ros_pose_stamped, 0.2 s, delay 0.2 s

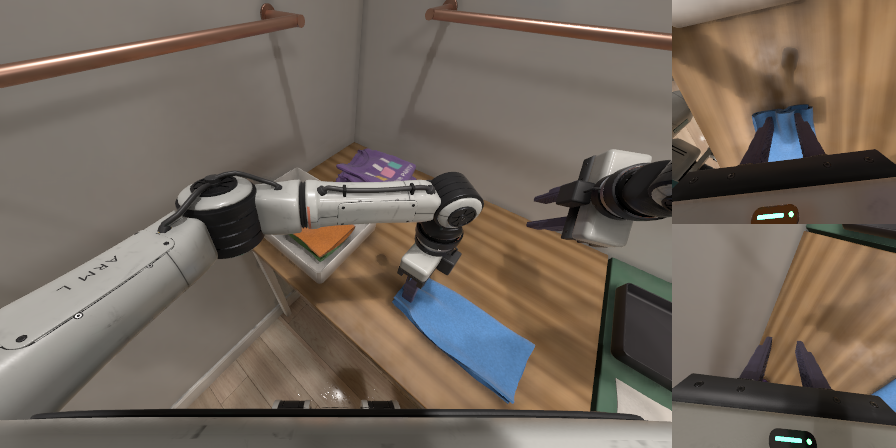R 463 -417 941, 57 -23 -79, -74 29 -61, 44. L 362 -174 802, -5 -5 -100, 73 -69 0, 39. Base. Head 0 50. Camera 147 0 1279, 64 0 -77, 0 -100 0
right_pose: {position: {x: 0.4631, y: -0.4172, z: 0.9406}, orientation: {x: -0.531, y: 0.783, z: -0.270, w: 0.178}}
right_gripper: {position: 0.0441}
left_pose: {position: {x: 0.3623, y: -0.1740, z: 0.8024}, orientation: {x: 0.917, y: 0.396, z: -0.033, w: 0.016}}
left_gripper: {position: 0.0388}
base: {forward: 0.0000, left: 0.0000, turn_left: 0.000}
head: {pan: 0.001, tilt: 0.872}

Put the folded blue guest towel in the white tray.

right_pose: {position: {x: 0.4633, y: -0.4173, z: 0.9406}, orientation: {x: -0.531, y: 0.783, z: -0.270, w: 0.178}}
left_pose: {position: {x: 0.3624, y: -0.1739, z: 0.7995}, orientation: {x: 0.917, y: 0.397, z: -0.034, w: 0.015}}
left_gripper: {position: 0.0338}
